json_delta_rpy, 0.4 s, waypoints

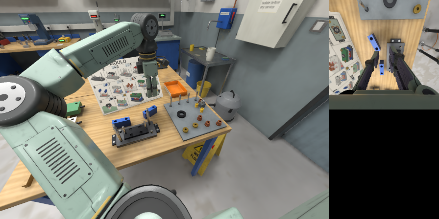R 672 -114 205, 0 0 -100, -100 1 0, 26. Base. Camera 235 -27 494, 69 -24 -68, -33 -94 0

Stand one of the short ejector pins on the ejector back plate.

{"arm": {"position": {"x": 56.9, "y": -104.5, "z": -12.6}, "rotation": {"roll": -0.1, "pitch": -0.4, "yaw": -0.5}}}
